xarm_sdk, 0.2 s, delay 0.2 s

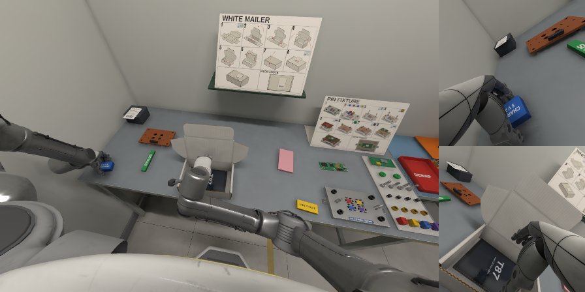R 460 148 933, 14 1 -99, 99 6 14, 104, tips 9 -9 133, 24 112 135, 6 113 136, -11 113 131. L 471 706 819, 0 0 -100, -95 -32 0, 66, tips 12 -8 134, 24 -90 135, 7 -90 135, -11 -92 131. Base. Head 10 50. Camera 130 17 1548, 63 11 -77, 17 -99 0
right.set_servo_cartesian([460.0, 148.5, 933.4, 171.7, 0.0, 93.7])
right.set_gripper_position(850)
right.move_thumb(8.9, -9.5, 132.8)
right.move_index(24.5, 112.1, 134.9)
right.move_middle(6.2, 112.5, 135.6)
right.move_ring(-10.8, 113.4, 131.0)
left.set_servo_cartesian([470.9, 706.0, 819.0, -179.9, 0.1, -71.3])
left.set_gripper_position(540)
left.move_thumb(11.5, -7.7, 134.0)
left.move_index(24.3, -89.9, 135.4)
left.move_middle(6.6, -89.5, 135.3)
left.move_ring(-11.0, -92.1, 131.5)
base.move(0.0, 0.0, 0.0)
head.move(9.7, 50.4)

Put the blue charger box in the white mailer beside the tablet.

right.set_servo_cartesian([460.5, 148.9, 933.1, 171.7, 0.0, 93.7])
right.move_thumb(9.1, -9.5, 132.8)
right.move_index(24.4, 112.1, 135.2)
right.move_ring(-10.9, 113.2, 131.0)
left.set_servo_cartesian([471.0, 706.1, 818.4, -180.1, 0.0, -71.3])
left.set_gripper_position(426)
left.move_thumb(13.0, -14.2, 134.0)
left.move_index(25.1, -81.7, 135.5)
left.move_middle(6.6, -81.3, 135.3)
left.move_ring(-11.0, -83.8, 131.5)
head.move(9.8, 50.3)
